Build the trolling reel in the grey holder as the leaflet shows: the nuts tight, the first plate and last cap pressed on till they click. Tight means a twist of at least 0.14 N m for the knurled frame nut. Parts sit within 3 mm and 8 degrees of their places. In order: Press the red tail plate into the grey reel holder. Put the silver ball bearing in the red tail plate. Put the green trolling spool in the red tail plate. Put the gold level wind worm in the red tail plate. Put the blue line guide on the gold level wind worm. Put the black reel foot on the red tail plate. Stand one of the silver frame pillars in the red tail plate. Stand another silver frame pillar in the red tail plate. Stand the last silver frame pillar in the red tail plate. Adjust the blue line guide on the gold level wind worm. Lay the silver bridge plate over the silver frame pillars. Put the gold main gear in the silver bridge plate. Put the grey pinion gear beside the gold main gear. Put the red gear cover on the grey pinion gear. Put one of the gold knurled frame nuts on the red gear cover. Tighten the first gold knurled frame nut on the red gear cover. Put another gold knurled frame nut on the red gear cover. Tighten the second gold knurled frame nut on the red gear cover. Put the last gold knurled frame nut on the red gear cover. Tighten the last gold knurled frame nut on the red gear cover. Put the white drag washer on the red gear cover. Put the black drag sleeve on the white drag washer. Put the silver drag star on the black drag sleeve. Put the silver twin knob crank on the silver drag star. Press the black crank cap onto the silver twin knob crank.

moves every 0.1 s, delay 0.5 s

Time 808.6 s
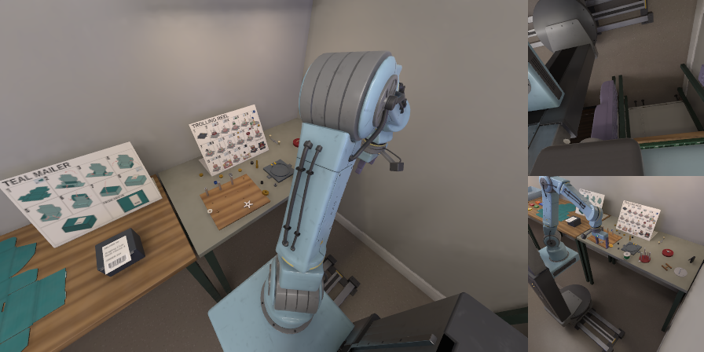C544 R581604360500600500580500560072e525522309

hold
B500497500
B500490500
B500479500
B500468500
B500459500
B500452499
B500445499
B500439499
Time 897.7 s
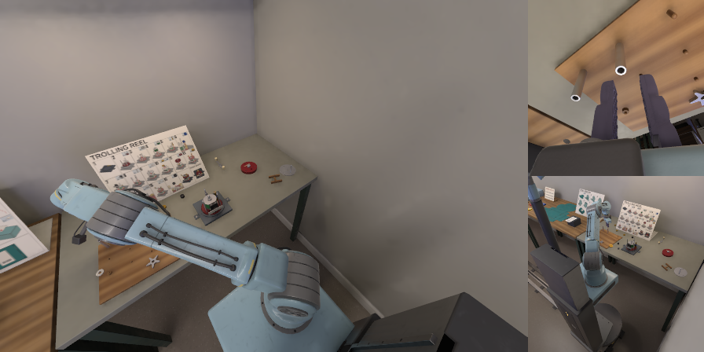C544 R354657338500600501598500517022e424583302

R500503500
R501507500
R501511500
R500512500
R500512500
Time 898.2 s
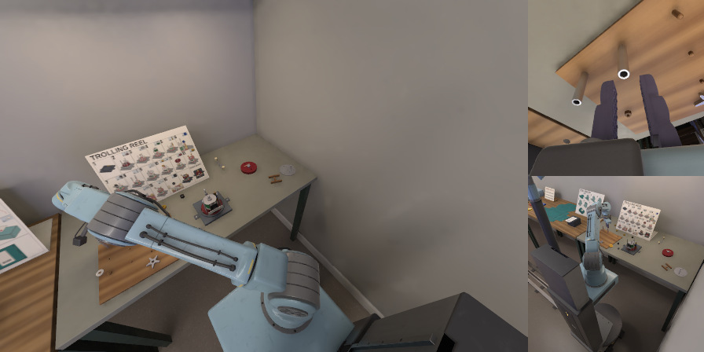C544 R354658338499600501599500517022e424583302

R500510500
R500507500
R500504500
R501502501
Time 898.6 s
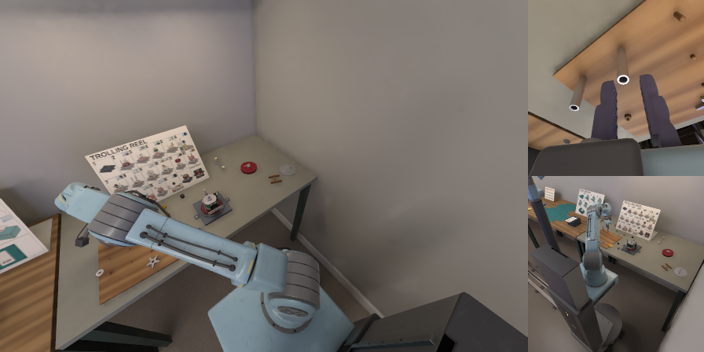C544 R354661337499600501599500517022e423585302

R502501501
hold
hold
R500500500500500500478
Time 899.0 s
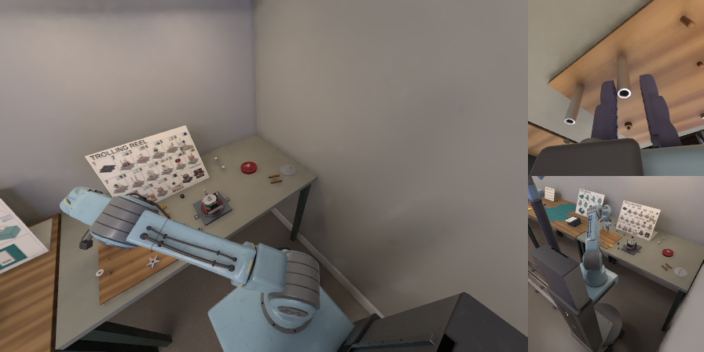C544 R354665337500600501599500517022e422586302

hold
hold
hold
hold
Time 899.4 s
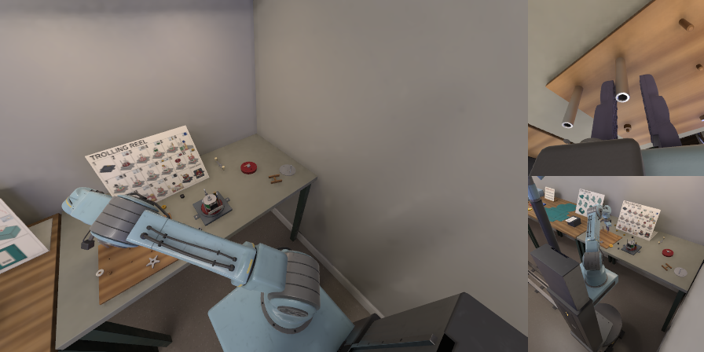C544 R354665338499600501599500517022e423586302

hold
hold
hold
R500489500
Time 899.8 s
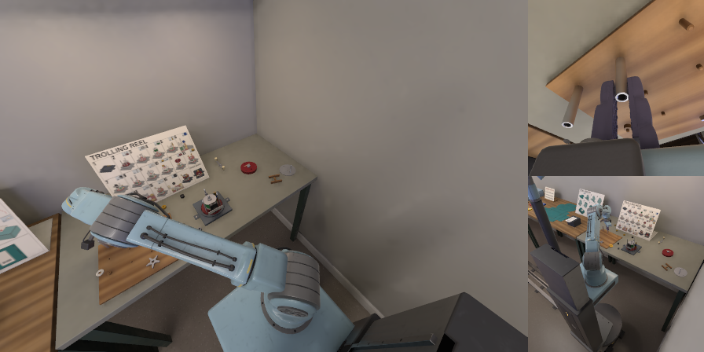C544 R354665338499600501599500517011e423586302

R500477500
R503466501500502500500
R507461503500503500500
R518461507500505499500
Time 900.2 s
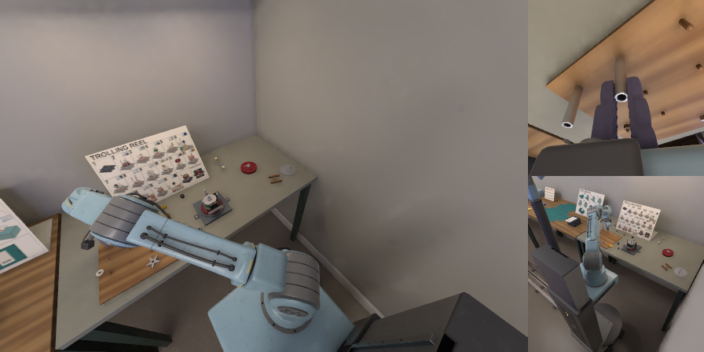C544 R354665338499600501599500517010e423586302

R528464511500508499500
R536468514500510500500e521460495
R541473516500510500500e523462495
R543479517500510500500e524465497
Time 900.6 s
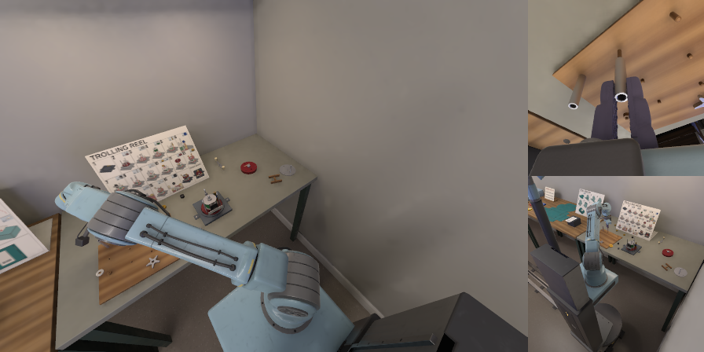C544 R355654338499600501599500515010e426578301

R544484518500511500500
R544487517499512499500
R546489518500512499500
R547491519500512500500
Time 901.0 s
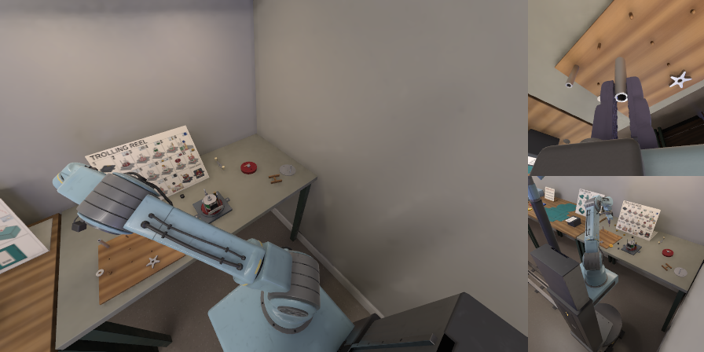C544 R368640343499600501600501503010e435562299

R547493518500512500500
R547496518500511500500
R546498518500511499500
R548501519500510499500
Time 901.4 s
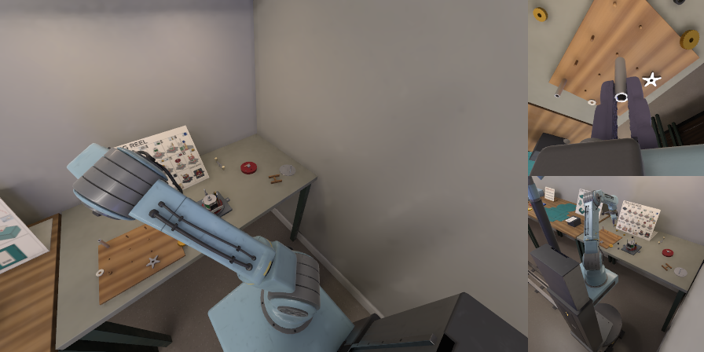C544 R388633350500600501599500486010e445550300

R547504519500509500500
R543509517500508500500
R535513514500507500500
R523515509500505500500
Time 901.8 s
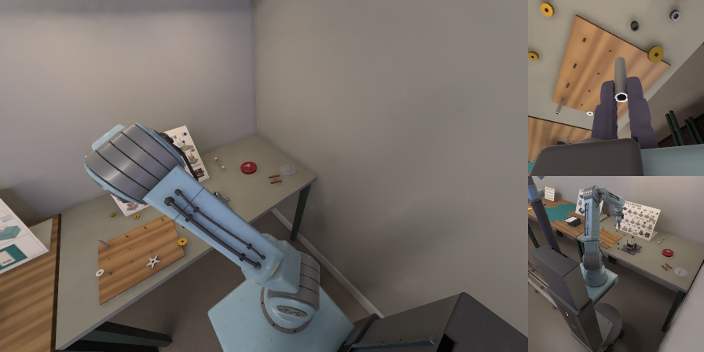C544 R408631358499600501595501469010e455541301

R512513505500503500500
R504508501
hold
R500500500
